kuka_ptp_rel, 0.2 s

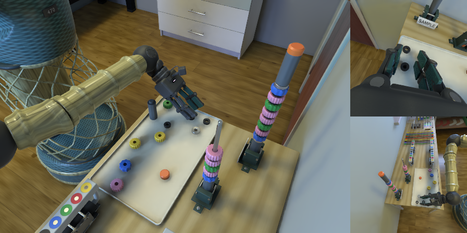R joints 74 32 85 115 21 83 92, 762 8 53, 77 0 -64, 0 -100 0, 40. Torso joints 570. Camera 995 -513 663, -33 57 -75, 87 49 -2

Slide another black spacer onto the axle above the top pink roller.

PTP_REL {A1 -0.71, A2 -0.25, A3 -0.60, A4 -0.65, A5 -1.01, A6 -0.54, A7 0.48}
